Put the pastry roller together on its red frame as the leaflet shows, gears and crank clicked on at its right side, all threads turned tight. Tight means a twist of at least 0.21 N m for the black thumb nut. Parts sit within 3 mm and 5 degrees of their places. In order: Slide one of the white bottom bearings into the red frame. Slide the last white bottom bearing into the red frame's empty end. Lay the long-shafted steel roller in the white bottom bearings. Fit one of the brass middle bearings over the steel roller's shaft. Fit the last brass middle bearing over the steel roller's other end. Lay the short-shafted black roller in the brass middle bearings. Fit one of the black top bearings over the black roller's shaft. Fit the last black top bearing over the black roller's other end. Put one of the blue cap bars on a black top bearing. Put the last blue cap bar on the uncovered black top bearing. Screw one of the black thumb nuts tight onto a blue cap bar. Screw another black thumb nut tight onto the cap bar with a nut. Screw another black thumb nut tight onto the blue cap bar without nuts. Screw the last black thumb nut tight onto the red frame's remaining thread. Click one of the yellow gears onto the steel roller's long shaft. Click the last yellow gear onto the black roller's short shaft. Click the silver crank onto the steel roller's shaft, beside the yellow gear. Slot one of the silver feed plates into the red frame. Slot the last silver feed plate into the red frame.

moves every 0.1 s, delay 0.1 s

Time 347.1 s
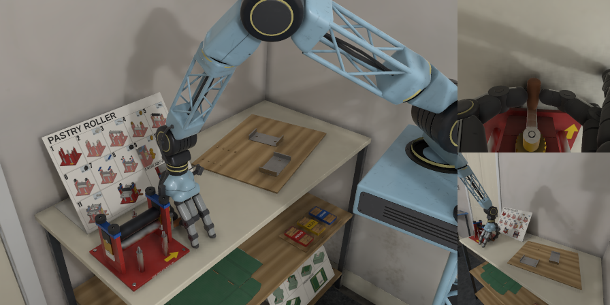C531 R464709497496600495575500433015t500479658i530605672m500517660r470598674e523547462

hold
hold
R500501500m500499500
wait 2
R501492501
R502483503
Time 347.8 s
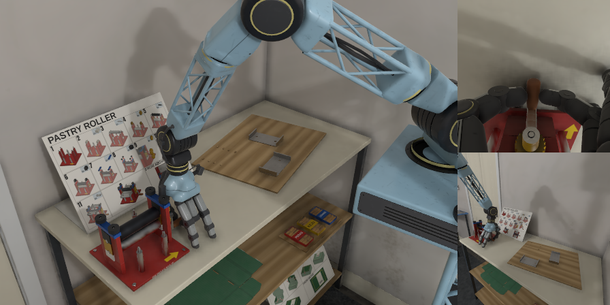C531 R464709497495600495575500433015t500479658i530605672m500517660r470598674e523547462

R504473504t500501500i500505497r500506497
R505470505i500512492r500514492
R504474504i500513490r500516491
R503483503t500501500i500512490r500514490
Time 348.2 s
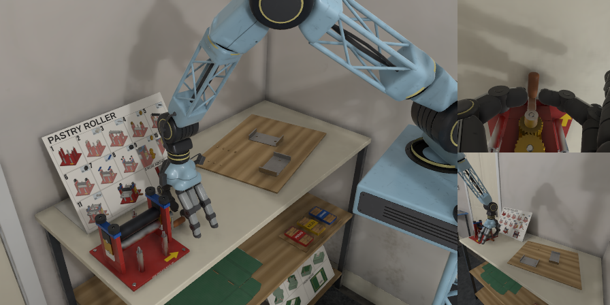C531 R466699498495600495575500434014t500480657i530611669m500517660r470604671e528540461

R501493502i500505496r500512491
R500498501i500504497r500509493
Ri500505496
Ri500505495r500503497
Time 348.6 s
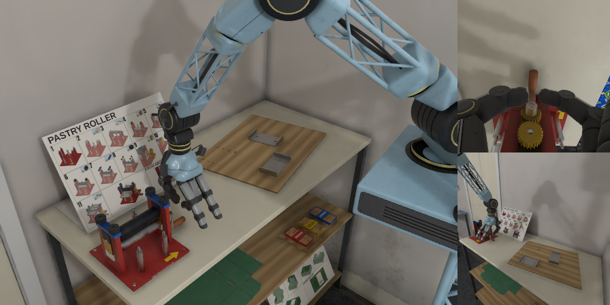C531 R467694499495600495575500434013t500480657i530618663m500517660r470621660e531537460

Rt500500501i500504496m500501500
Rt500492508i500504496m500509507
Rt500472519i500503497m500531518
Rt500445520i500503497m500550519r500501500
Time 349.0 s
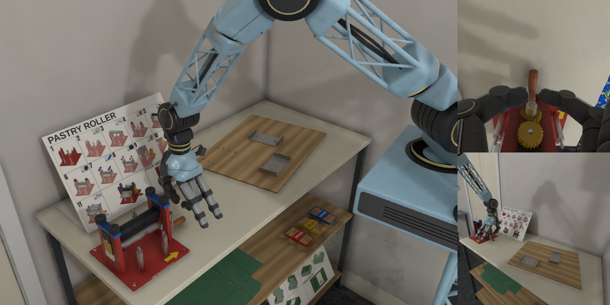C531 R466694499495600495575500433017t500479660i530619662m500519662r470624657e530537460

Rt500439511m500557510
Rt500455501i500503497
Rt500474496i500503497m500525497
Rt500488496
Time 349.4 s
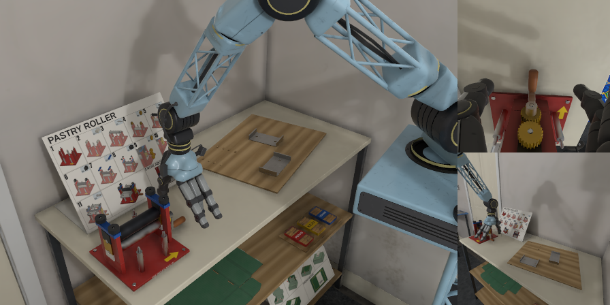C531 R466694499495600495575500433136t500420679i530617663m500579681r470625656e530537460

Rt500494498
R501501501t500499499i500509492m500499499
R506501506501503499500t500504500m500494500
R513501513502507498500t500508500m500491500
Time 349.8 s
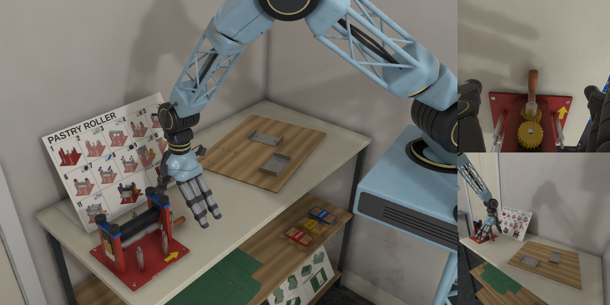C531 R467694499495600495575500433152t500408676i530616664m500589678r470625657e530537460

R522502522504512496500t500509500m500490500
R529502530505516494500t500508499m500496499
R536502537506520492500t500502499m500496499
R541502543507522491500t500501500m500498500
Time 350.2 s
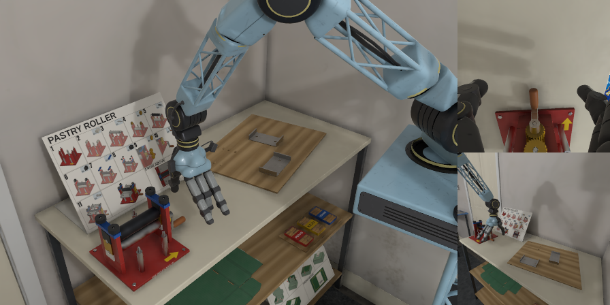C531 R475695508500600500563500422136t500419676i530620661m500578678r470625657e530538458

R543502546506523490500t500501500e492512496
R543502546505524489500t500502501i500504496m500494501e489516501
R544503547505524488500t500509502i500501499m500484502r500497503e486520506
R544503546504523488500t500501500i500504496m500501500r500500499
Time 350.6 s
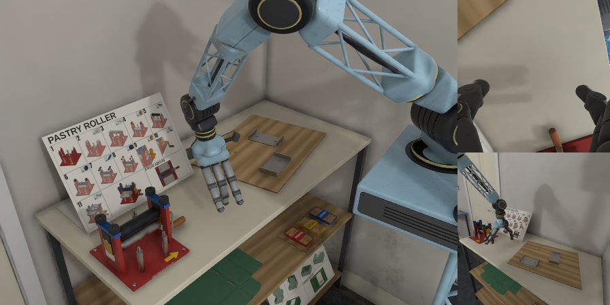C531 R493695526514599505534499406132t500420676i530620661m500575678r470625657e527543457

R543503547502523488500t500500499r500501499
R543502548501524487500i500505496r500502498
R543503548500524487500
R543503547499523488500i500505496e484527541
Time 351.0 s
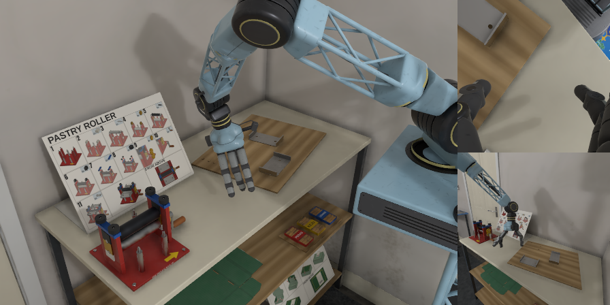C531 R512695545532595499499500400130t500422676i530619662m500575679r470625657e520553465

R544503547498523488500i500504496e487527549
R542503546498523489500e490528553
R537503541497520490500e494525550
R530502533497516492500
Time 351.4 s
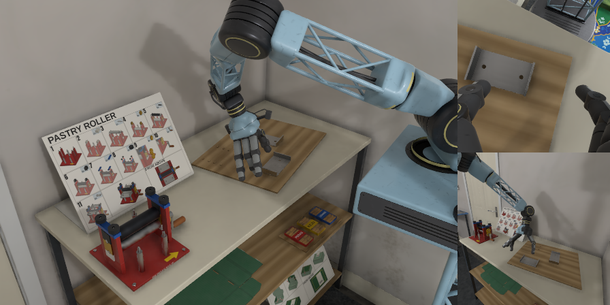C531 R531696564545588484466500406131t500422676i530624657m500576678r470625657e514565485

R522502523498511495500
R514502514499507497500
R507501506
R502501502500501499500
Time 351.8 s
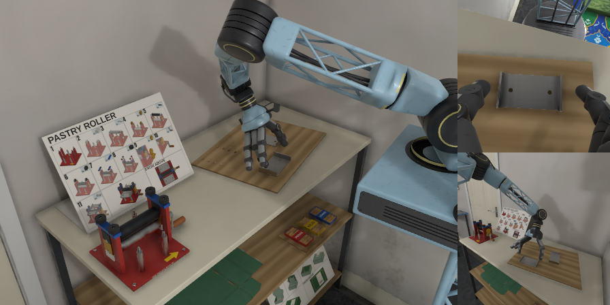C531 R541696575548583472449500414131t500422676i530625657m500576678r470624657e513573499

hold
hold
R499507501500499501500
R498514501
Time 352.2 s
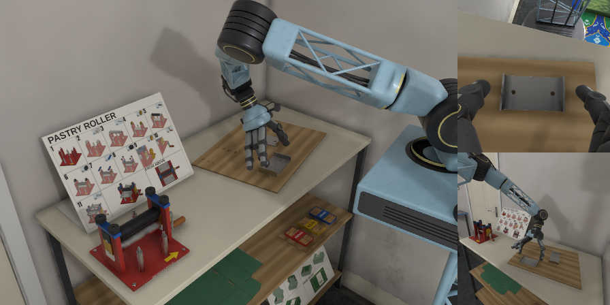C531 R541696575548583471448500414131t500422676i530625656m500576678r470624657e513573500

R498518501
R499518500
R500516500
R500513500t500502500m500499500
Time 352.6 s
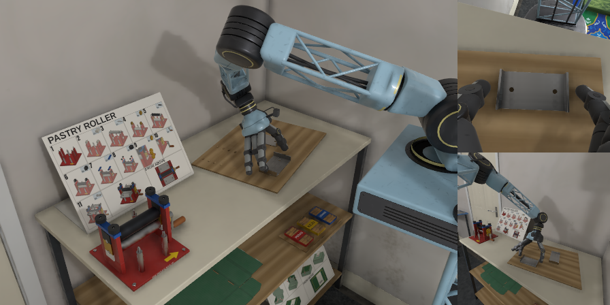C531 R541702576548583472449500414131t500422676i530625656m500576678r470624657e512577502

R500509500t500505500m500496500
R500505499
Rm500496500
R500502500t500502500m500496500
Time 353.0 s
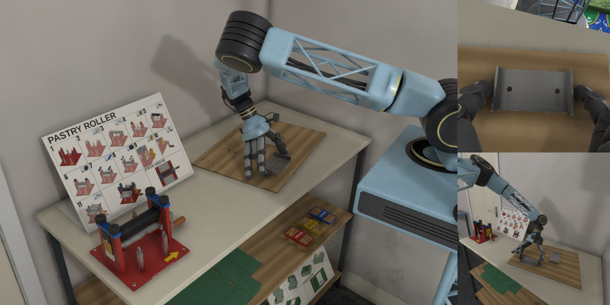C531 R541706575548583472449500414125t500425676i530625656m500573678r470624657e512580502

Rt500502500m500496500
R500503500t500502500m500496500
Rt500503500m500496500
R500502500t500499500m500499500
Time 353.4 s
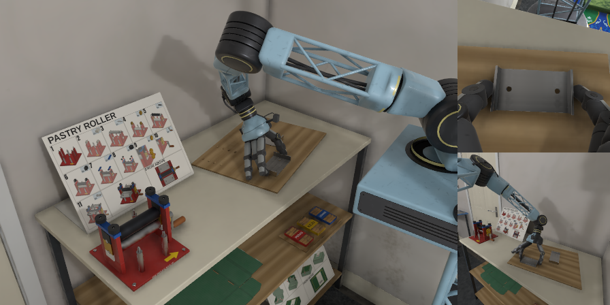C531 R541706575548583472449500414119t500427676i530625656m500569678r470624657e512580502

Rt500506501i500497503m500490501r500497503
Rt500512501i500493506m500480501r500493506
Rt500517502i500493506m500473501r500493506
R500501500i500492506r500492506
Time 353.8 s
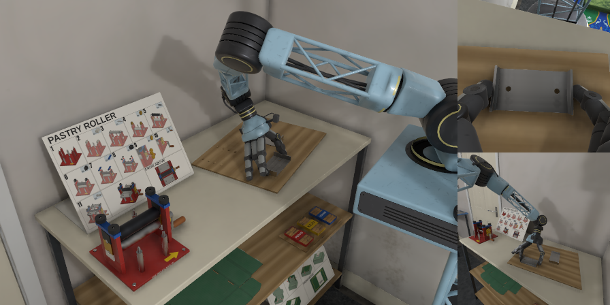C531 R540706575548583472449500414115t500429676i530621660m500567678r470620661e512580502

R500492500t500519501i500492506m500473500r500492506
R501483500i500492506r500492506
R501479500i500492505r500492505
R500482500t500518501i500492505r500492505
